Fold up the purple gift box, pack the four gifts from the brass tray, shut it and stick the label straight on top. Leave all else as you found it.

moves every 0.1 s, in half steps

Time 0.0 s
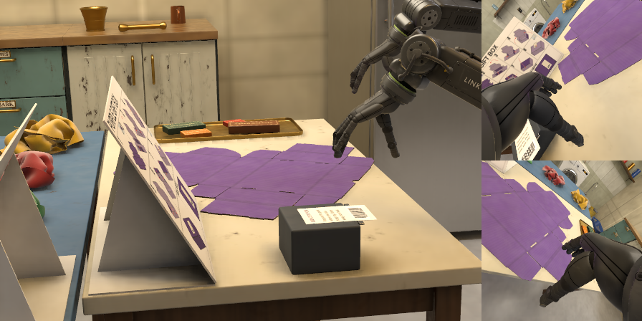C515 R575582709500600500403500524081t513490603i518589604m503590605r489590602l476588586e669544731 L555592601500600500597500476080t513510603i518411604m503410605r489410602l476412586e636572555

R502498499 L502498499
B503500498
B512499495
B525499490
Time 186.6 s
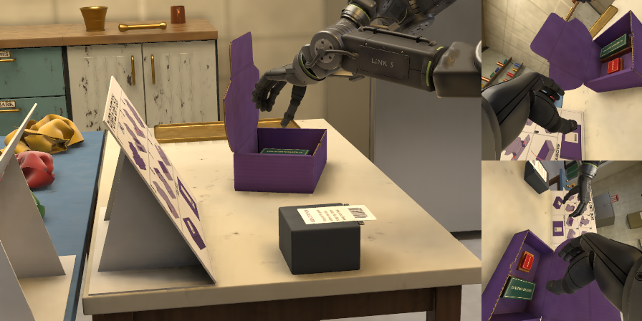C515 R543566679458589520448495415048t513509605i518569605m503569605r490570602l477571591e604544756 L515577618462592513544530416049t513490605i517428606m503429605r490430602l477428592e600547548

R465462516513488529500 L492506524493536531500
R465462516514488531500 L492504524494536532500
R465462516514490531500 L492506523494536532500
R465462516514490531500e501492506 L492506523492536531500
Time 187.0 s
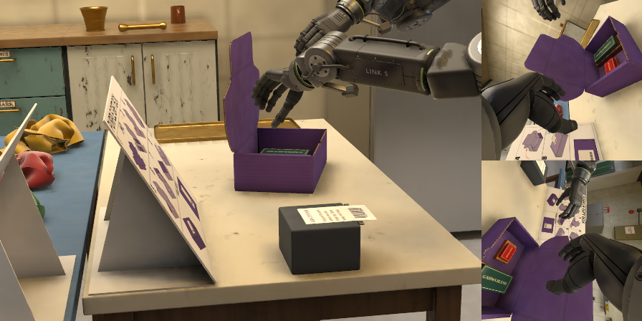C515 R536559682442578524455493411048t513509605i518569605m503569605r490570602l477571591e603541758 L513578622449584519519533407048t513491605i518430606m503430605r490430602l477428592e598546548

R465464516513490529500e501494506 L492506523492538531500
R465464516513488529500 L492506523492538531500
R466464518513490529500 L492506524493538531500
R466464518513490529500 L492504524494536532500
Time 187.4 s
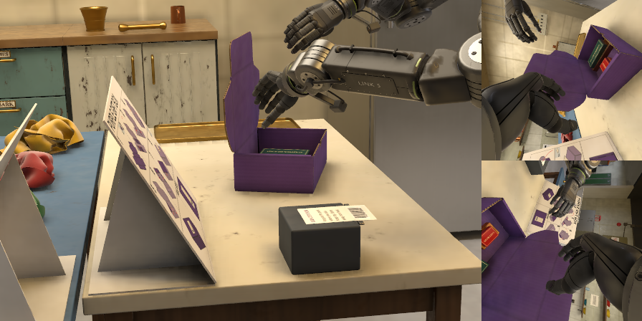C515 R529553684428565525462493408048t513509605i518569605m503569605r490570602l477571591e603539759 L511579626440575528492529405048t513491605i518430606m503430605r490430602l477428592e596548551

R466464518513490529500 L492506523494536532500
R464464517514488531500 L490506523493536533500
R464462517514488531500 L490506523492536531500
R464464517514490531500 L490508523492536531500
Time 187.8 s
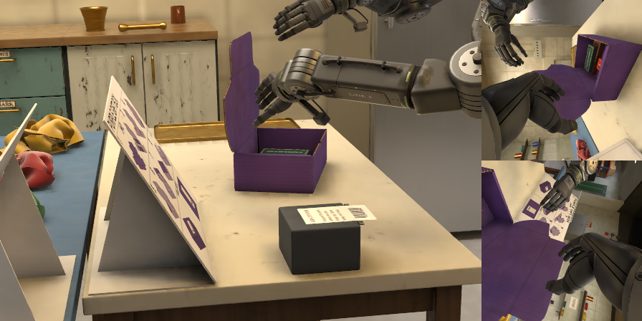C515 R522546687417549525469495405048t513509605i518569605m503569605r490570602l477571591e603537761 L508580630434564539467522408048t513491605i518430606m503430605r490430602l477428592e593552556

R465464519513490529500 L491506521492536531500
R466464518513490529500 L491506521492536531500
R466464518513490529500 L489506522493536531500
R462466518513490529500 L487508523493536531500
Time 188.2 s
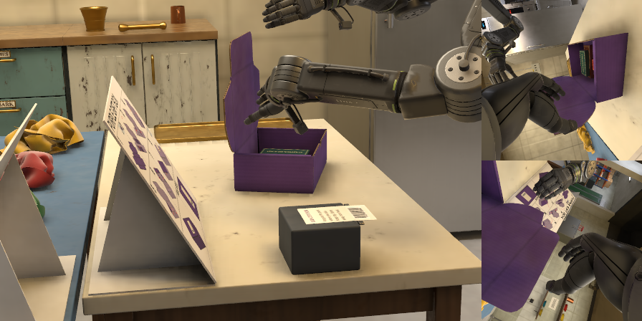C515 R515540690408532523475498403048t513509605i518569605m503569605r490570602l477571591e603535762 L506581634432553551445510417048t513491605i518430606m503430605r490430602l477428592e589555562

R448474518511490530500 L475506522493534526500
R432486520511492530500 L464504521495532521500
R406500522510496531500 L444502523498526513500
R393512524507498530500 L436500520498522505500
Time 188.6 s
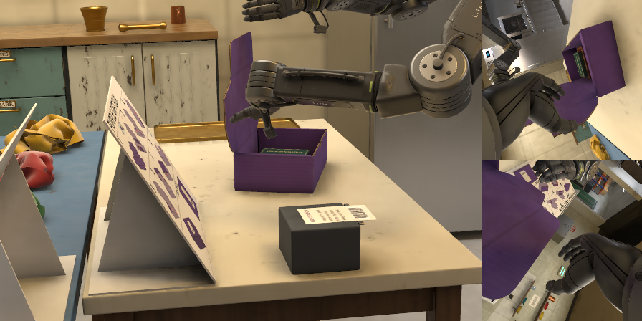C515 R502537693403514520480500402048t513509605i518569605m503569605r490570602l477571591e601535761 L499582638437547562430501428048t513491605i518430606m503430605r490430602l477428592e581555571

R419514518505500522500 L449496515
R460510510 L475496509498506501500
hold
hold
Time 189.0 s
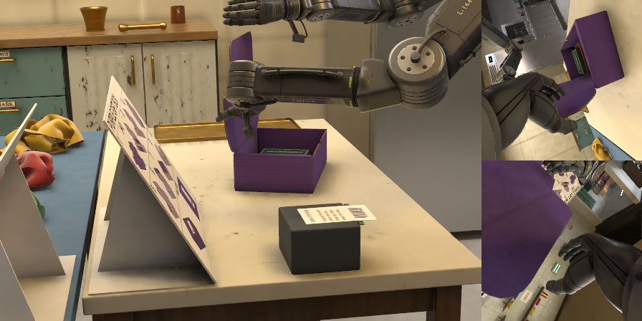C515 R494538695402507520480500402048t513509605i518569605m503569605r490570602l477571591e599538756 L494581640440547565427500432048t513491605i518430606m503430605r490430602l477428592e573553577

hold
hold
hold
L500498500
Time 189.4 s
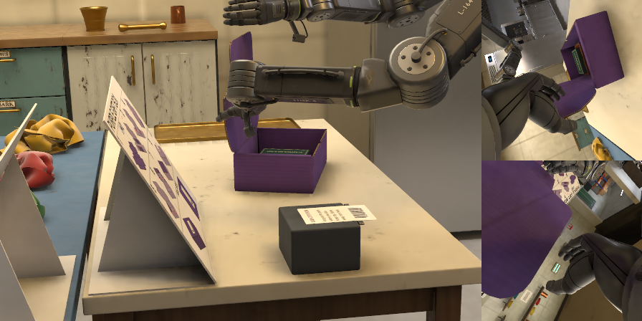C515 R494539695402507520480500402048t513509605i518569605m503569605r490570602l477571591e599538756 L494582640440547564427500431048t513491605i518430606m503430605r490430602l477428592e573553577

L501498502
hold
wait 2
R504514500
R506528499
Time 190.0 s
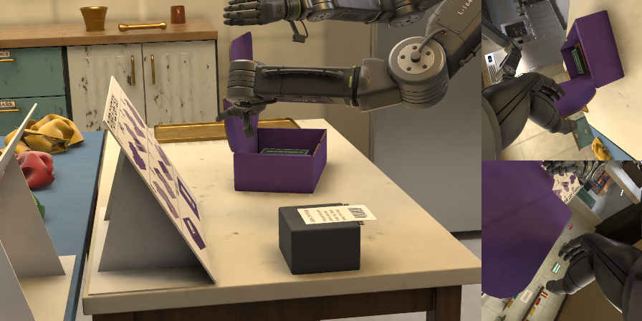C515 R494539695402507520479500402048t513509605i518569605m503569605r490570602l477571591e599538756 L494581640440547564427500431048t513491605i518430606m503430605r490430602l477428592e573552577

R509532500
R512524498
R517516498
R520512496501500502500
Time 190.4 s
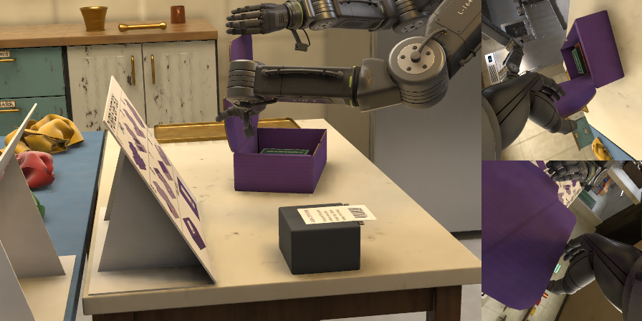C515 R496544695402507520480500402048t513509605i518569605m503569605r490570602l477571591e601542755 L494581640440547564427500431048t513491605i518430606m503430605r490430602l477428592e573552577

R523510497500500504500
R525508496
R527510495500500504500
R529512494502500504500
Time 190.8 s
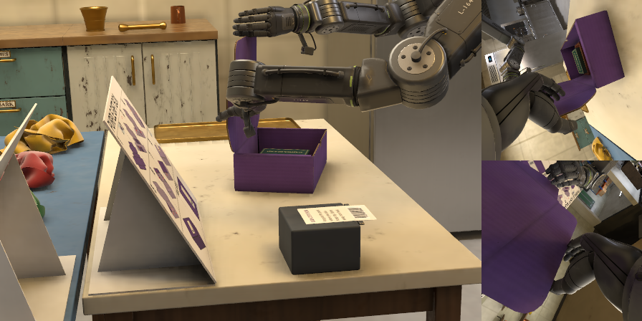C515 R499545694402505520480499402048t513509605i516569605m503569605r490570602l477571591e604546755 L494581640440547564427500431048t513491605i518430606m503430605r490430602l477428592e573552577

R531514495503500505500
R531518495503500505500
R533522494503500505500i504501500
R531528495503500505500
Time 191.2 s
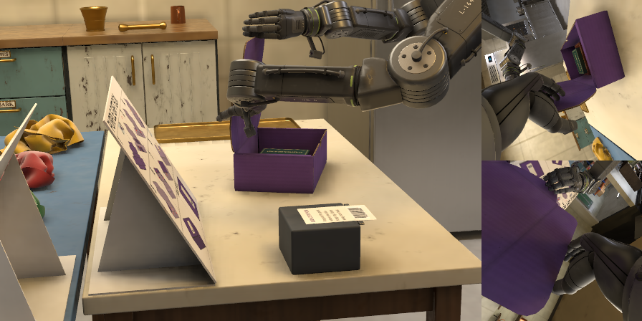C515 R504546693402502520480499402048t512509605i514569605m503569605r490570602l477571591e609550754 L494581640439547564427500431048t513491605i518430606m503430605r490430602l477428592e573552577

R531536495505502504500i505501500
R529544496505502504500i506501500
R527554495505502502500t503500500i507501500
R521560498i508500500
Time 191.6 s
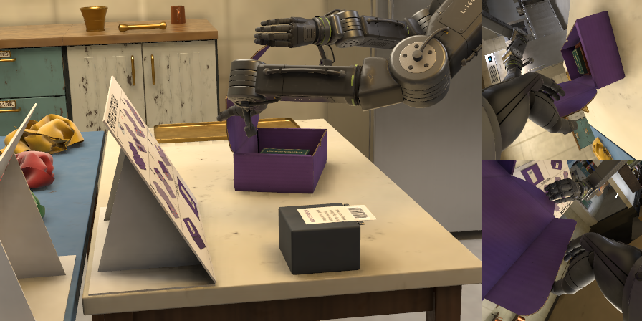C515 R510551692402499520480498402048t512509604i516570605m503569605r490570602l477571591e615556752 L494581640440547564427500431048t513491605i518430606m503430605r490430602l477428592e573552578

R520556496504500498500
R520554496503500496500
R514554497502500495500t499500500
R507554501501502493500i502501501
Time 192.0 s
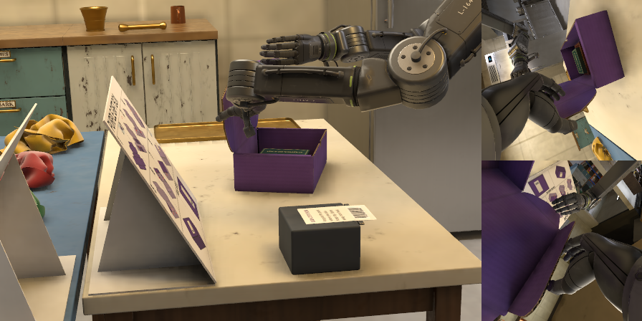C515 R513560691402501520480499402048t513509604i520569605m503569605r490570602l477571591e620560750 L494581640439547564427500431048t513491605i518430606m503430605r490430602l477428592e573552577

R498550501500502491500
R495542503499500489500i501500501
R496528502i501500500
Ri500501500
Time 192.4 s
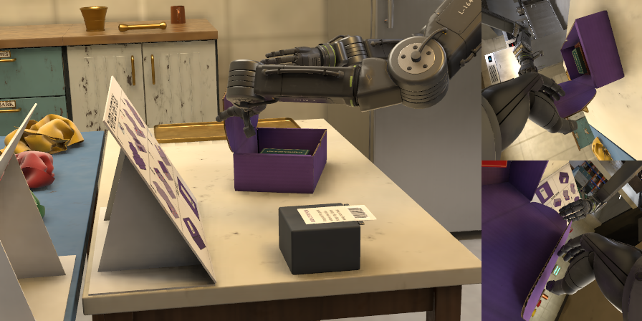C515 R513567691402506520480500402048t512509604i520569606m503569605r490570602l477571591e621562748 L494581640440547564427500431048t513491605i518430606m503430605r490430602l477428592e573552577

hold
Ri500501500
Ri500501500
R500502500
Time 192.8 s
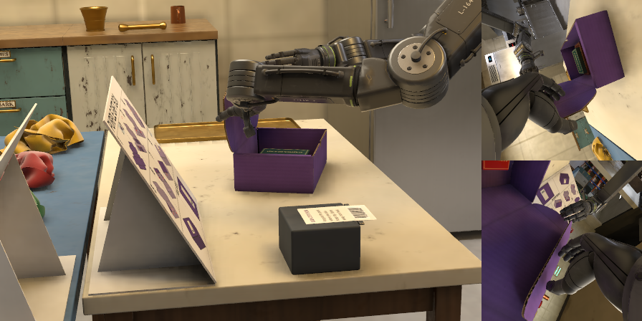C515 R513568691402506520480500402048t512509604i518570606m503569605r490570602l477571591e621562748 L494581640440547564427500431048t513491605i518430606m503430605r490430602l477428592e573552577

R520504496498500492500
R560508489496500480500
R582512502496496471500
R579514535497484468500
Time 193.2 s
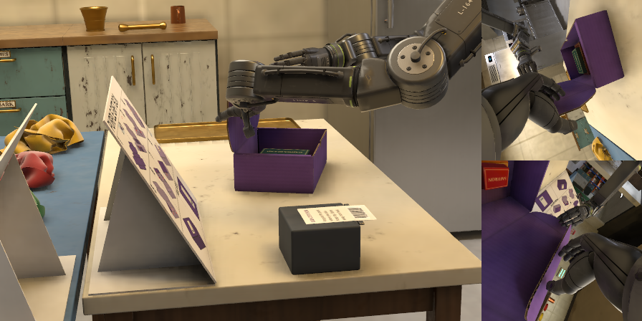C515 R518569690403513519480499402048t512509604i518570606m503569605r490570602l477571591e623559753 L494582640440547564427500431048t513491605i518430606m503430605r490430602l477428592e573552577

R564516570499474469500
R553518592499470469500i501499499
R543518599499468471500i499499500
R532518600499466471500
